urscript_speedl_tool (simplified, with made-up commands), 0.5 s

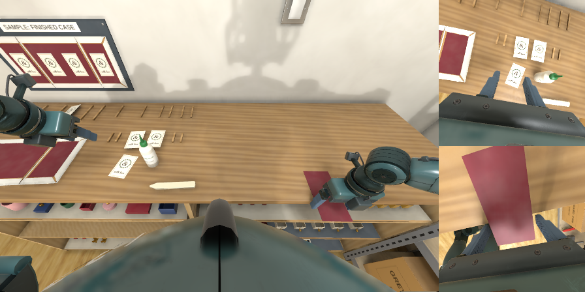R 336 480 195, -1 100 2, 100 1 -2, 96. L -375 311 315, -1 86 51, 100 1 1, 50. Base. Head 0 48. Camera 486, 0 74 67, 100 0 0

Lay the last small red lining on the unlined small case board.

right: speedl(in_tool([0.000, 0.000, 0.000, 0.00, 0.00, 0.00]), a=5)
right: rq_move(46)
left: speedl(in_tool([0.000, 0.000, 0.000, 0.00, 0.00, 0.00]), a=5)
left: rq_move(140)
set_base([0.000, 0.000, 0.000])
set_head([0.00, 0.00])
